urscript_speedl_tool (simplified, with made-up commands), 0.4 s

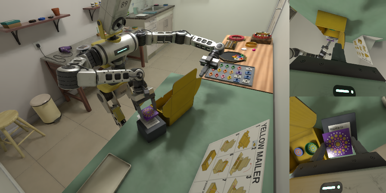R -34 556 569, 19 94 -28, -82 -1 -58, 78. L 307 507 817, -63 50 -59, 68 0 -73, 0. Base. Camera 672, -6 62 78, 100 10 0

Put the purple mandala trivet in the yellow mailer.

right: speedl(in_tool([-0.016, -0.220, -0.003, 0.00, 0.00, 0.00]), a=5)
right: rq_move(97)
left: speedl(in_tool([0.000, 0.000, 0.000, 0.00, 0.00, 0.00]), a=5)
left: rq_move(255)
set_base([0.000, 0.000, 0.000])
